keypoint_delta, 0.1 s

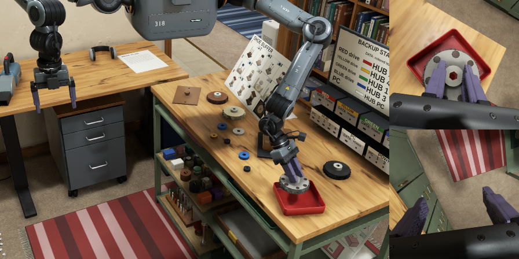R -401 705 1214, 0 100 0, 94 0 34, 94. L 390 994 1262, 47 79 -40, -65 1 -76, 29. Base. Camera 1099, 2 54 84, 100 -3 0

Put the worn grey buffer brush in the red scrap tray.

R500500500 L519524488520500522482500477
